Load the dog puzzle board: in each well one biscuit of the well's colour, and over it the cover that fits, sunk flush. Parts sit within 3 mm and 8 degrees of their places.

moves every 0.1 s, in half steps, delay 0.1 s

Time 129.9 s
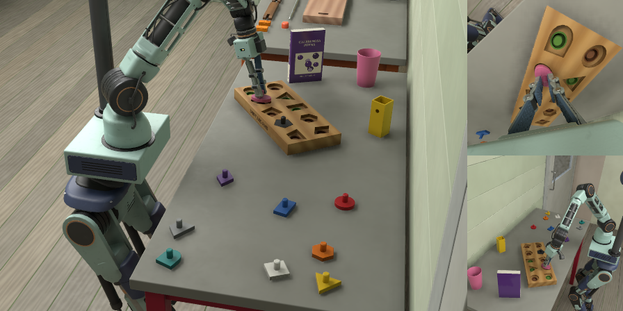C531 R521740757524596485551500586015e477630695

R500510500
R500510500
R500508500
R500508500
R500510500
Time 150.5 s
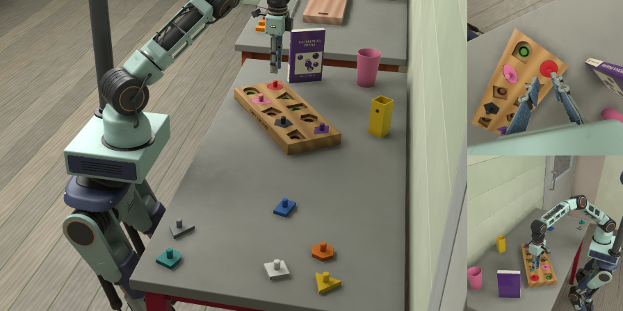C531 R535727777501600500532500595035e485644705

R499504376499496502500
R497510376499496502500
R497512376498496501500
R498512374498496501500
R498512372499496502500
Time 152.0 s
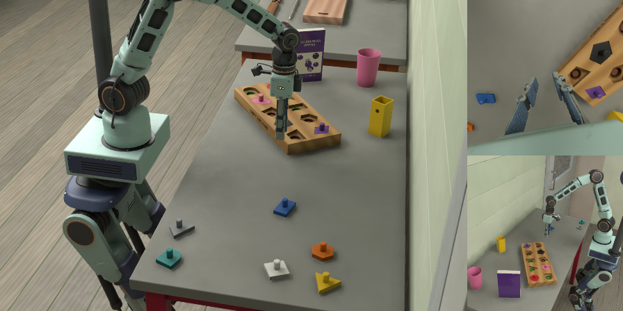C531 R533733674501600500521499598038e461616653

R498510372498496501500
R499510376498496501500
R498510378500496500500
R498512374
R499512384498498499500
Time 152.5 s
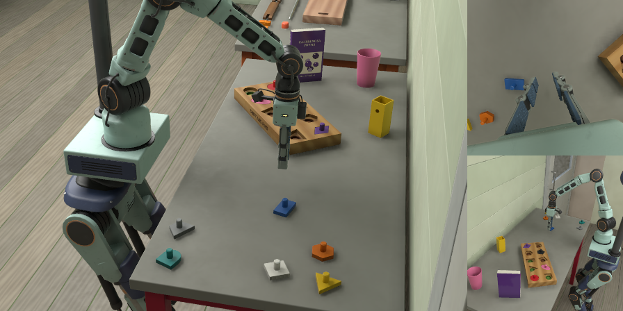C531 R532736640500600501517499599038e459618641

R499514399
R501518427498498501500
R500518454
R499512482
hold
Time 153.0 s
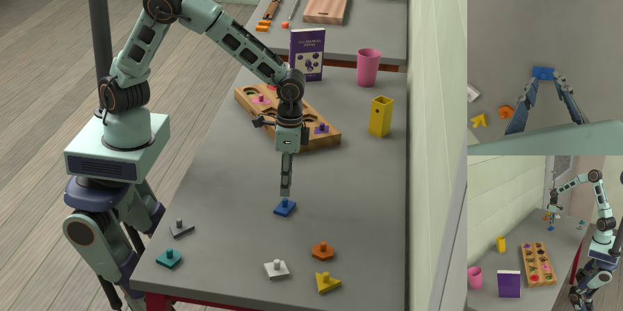C531 R532741616500600500515500599038e460622631

R501500502
hold
R500502500
R500512500e502506491
R502524499e507510488
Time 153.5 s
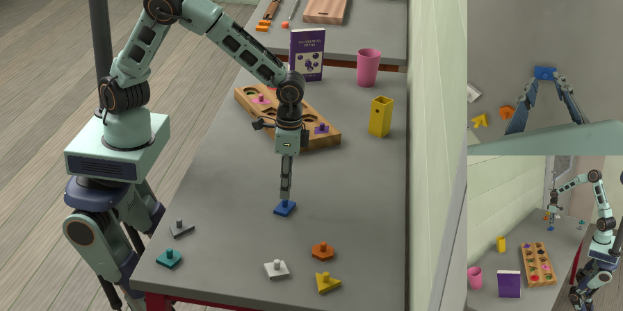C531 R532741615500600500515500599038e460623631

R502532499e513512488
R502534499500500500488e514512490
R502526499e511508493
R500518500e507506496
R500508500e503502497
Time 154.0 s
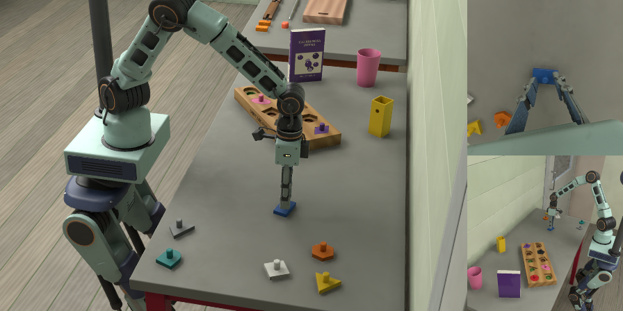C531 R532749615500600500515500599038e463626628

R500504500
hold
hold
R498500501498500501486
hold
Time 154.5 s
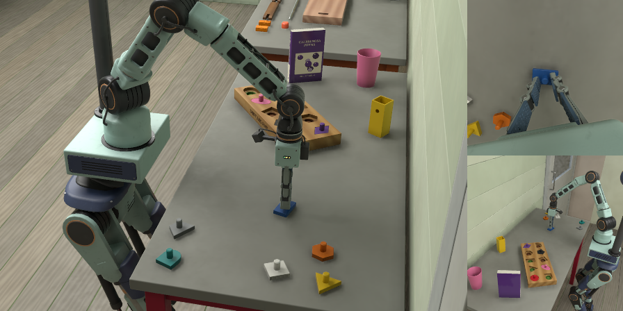C531 R532750615500600500515500599024e464626628

R500500500
hold
hold
R500500500500500500496
hold
hold
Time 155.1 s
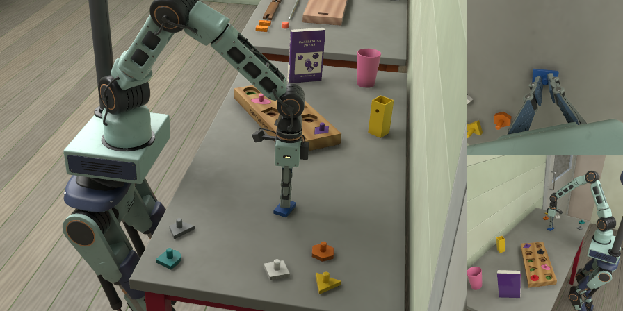C531 R532750615500600499515501599015e464626628

R500484500
R500464500
R500438506
R502424522502502499500
R510430558502506499500
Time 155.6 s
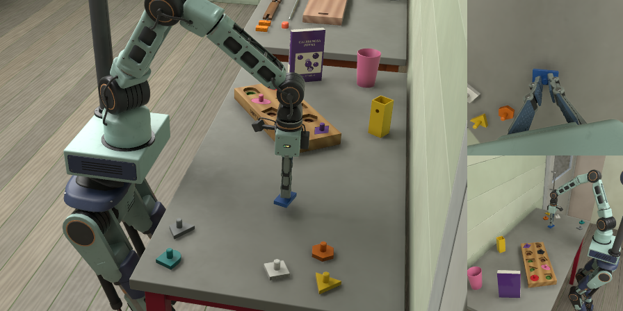C531 R532741616500600499515501599015e461623631

R512454590500510500500
R516480612499512502500
R516494620501516502500
R516502618502518499500e517498531
R516500618502518499500e519502530
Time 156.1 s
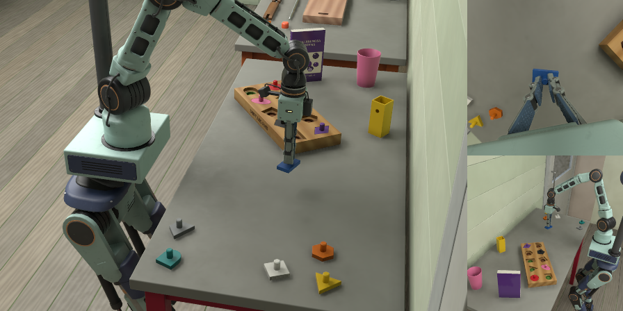C531 R536732643500600499527501596015e460618643

R516500618502518499500e522504533
R518500617502520499500
R516500618502520499500
R516500618502520499500
R516500618502522499500
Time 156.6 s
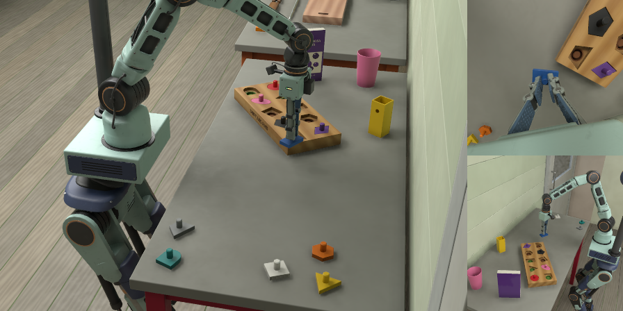C531 R541732676500600499544501590015e466619653

R517500616502522499500
R517500616502520499500
R516500618500520500500
R516500618499518498500e539526550
R516500620501518498500
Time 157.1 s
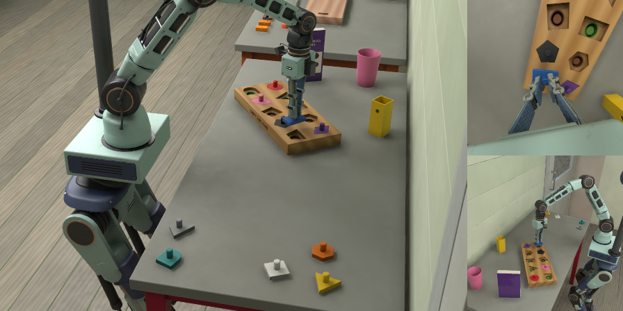C531 R546732708500600499561501579015e477624666

R516500618502518499500
R516500618502516499500
R515508606501512498500
R513518586501510498500
R509526556
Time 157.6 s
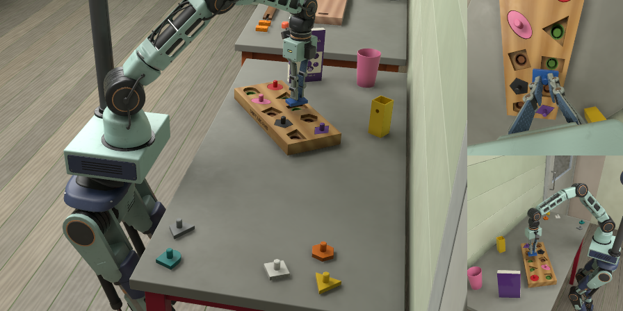C531 R550733740500600499572501570015e486634683

R505530526
R502518506
hold
hold
hold
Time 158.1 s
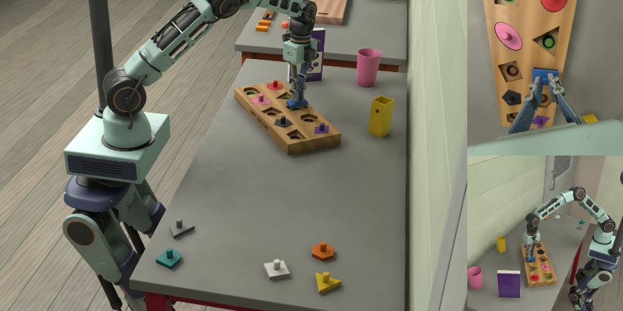C531 R551738745501600500573500569015e489639689

R500500500
R500504500500502500500
R502508499501502502500
R502510499
R502510499
R500510500
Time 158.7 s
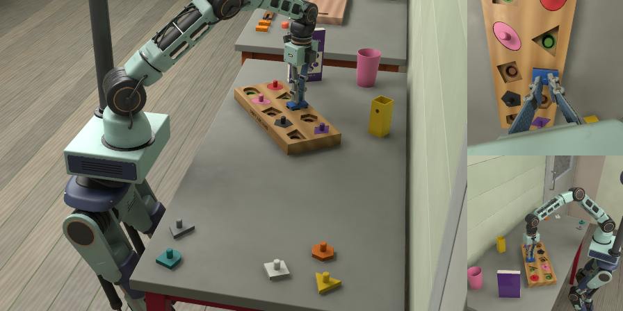C531 R551740745500600500573500568015e490640689

R498512501
R500512500
R500510500
R500508500
R500508500
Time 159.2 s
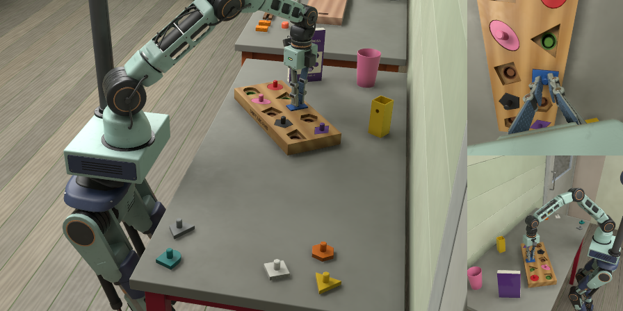C531 R551742745500600500573500568015e491641689

R500506500
hold
hold
R500502500500500500511
hold
hold
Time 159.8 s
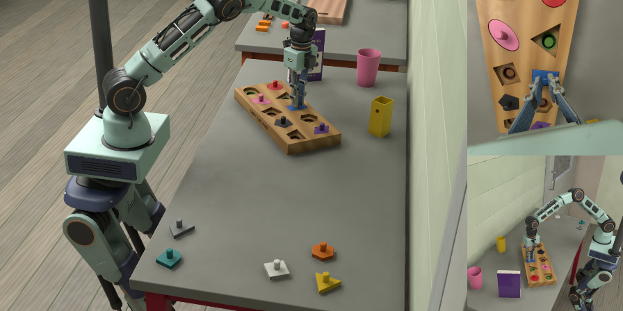C531 R551743745500600500573500568017e491641689

hold
hold
hold
R500482500
R500460500
R496434495e486480485
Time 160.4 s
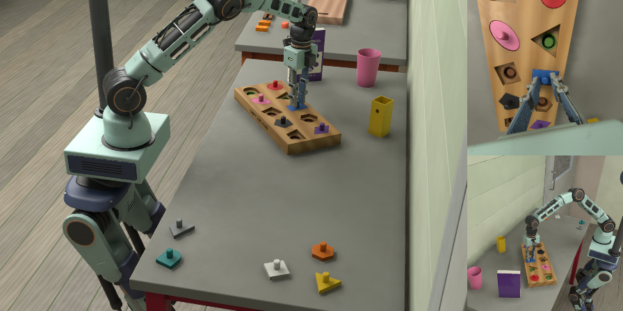C531 R551741745500600500573500568026e491641689

R491418484500500500512
R474432451
R453456420
R441484398
R440502394
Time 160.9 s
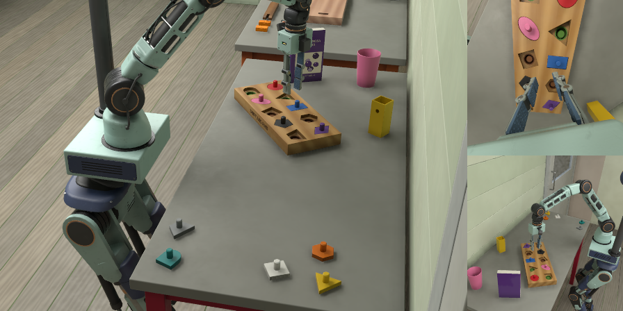C531 R544725732501600500573499568038e481629680

R439512390
R440512394
R440512394
R440510396
R439510392
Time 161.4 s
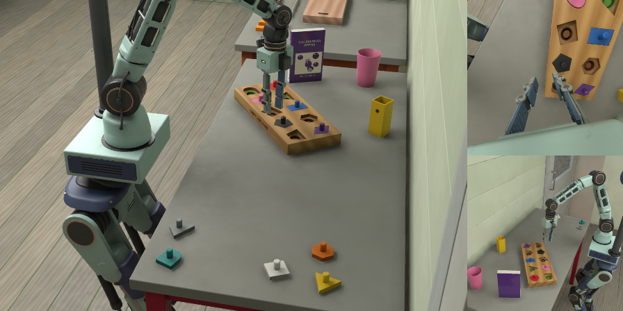C531 R527728703501600501573499568038e461615667

R441510392498500501500
R442510394
R439512392
R440510394
R442510394
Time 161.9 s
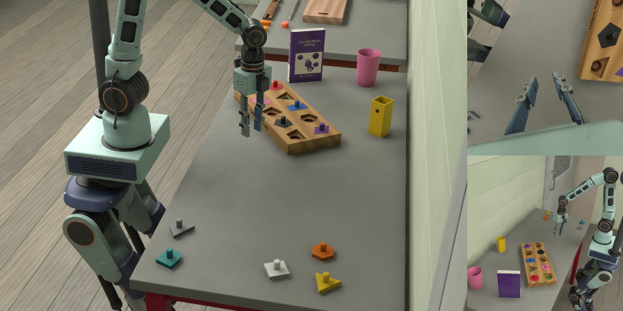C531 R510731673501600501573499568038e440609664

R453510389
R465510387
R468512382
R464510383
R456510384
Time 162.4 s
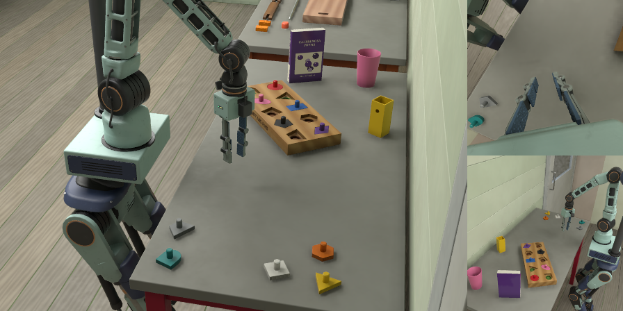C531 R498734642500600501573499568038e432608664

R448510388
R437510393
R429510399
R420510406
R415510411
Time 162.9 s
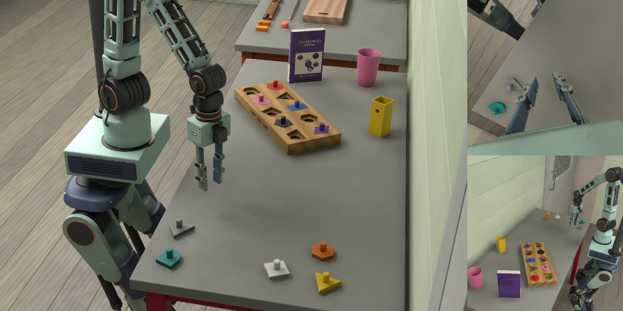C531 R481736613501600501573499568038e432608659

R425512417
R441514421
R463518440
R479518462
R491510484
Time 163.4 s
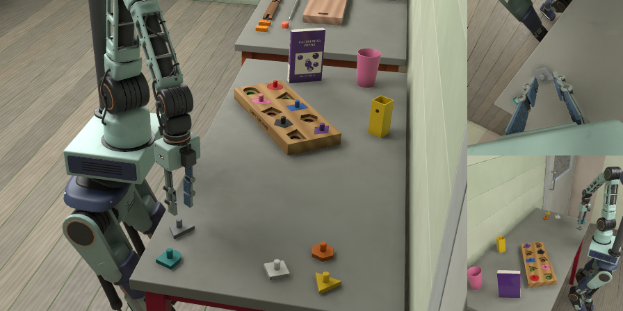C531 R465740594500600501573499568038e434609651

R499502496498500501500
R502500499
hold
R502502499
R502512499
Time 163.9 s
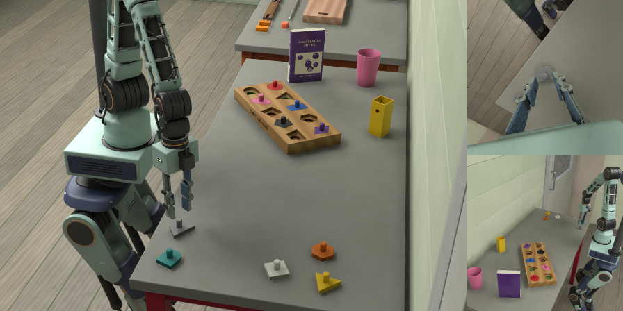C531 R464741593500600500573500568038e435610649

R502524499e505504480
R500534500498500501500
R499536498498500501488
R500528500
R500516500
